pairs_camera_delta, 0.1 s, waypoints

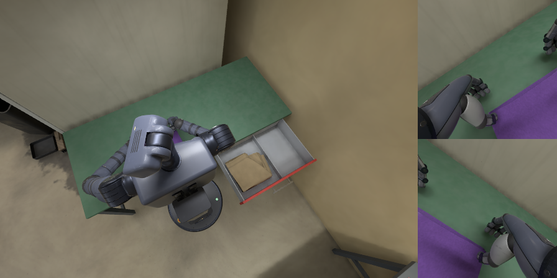R -282 -91 1454, -13 43 89, -53 -79 31, 49, tips 15 15 125, 21 79 125, 4 79 125, -13 79 122, -28 82 109. L -485 7 1405, 15 30 94, 40 85 -33, 50, tips 15 -14 124, 21 -79 125, 4 -79 125, -13 -80 122, -28 -82 109. Base. Camera 2183, 1 -38 -92

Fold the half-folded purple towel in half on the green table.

R: position x=+1 y=-5 z=-12 rotation rx=+1.8 ry=-1.1 rz=+0.5 grip=-1 thumb thumb_x=+0 thumb_y=+1 thumb_z=+0 index index_x=+0 index_y=+0 index_z=+0 middle middle_x=+0 middle_y=+0 middle_z=+0 ring ring_x=+0 ring_y=+0 ring_z=+0 little little_x=+0 little_y=+0 little_z=+0 | L: position x=+0 y=-6 z=-12 rotation rx=+2.0 ry=-1.1 rz=+0.5 grip=+1 thumb thumb_x=+0 thumb_y=-1 thumb_z=+0 index index_x=+0 index_y=+1 index_z=+0 middle middle_x=+0 middle_y=+0 middle_z=+0 ring ring_x=+0 ring_y=+0 ring_z=+0 little little_x=+0 little_y=+1 little_z=+0 | base forward=+0 left=+0 turn_left=+0.0
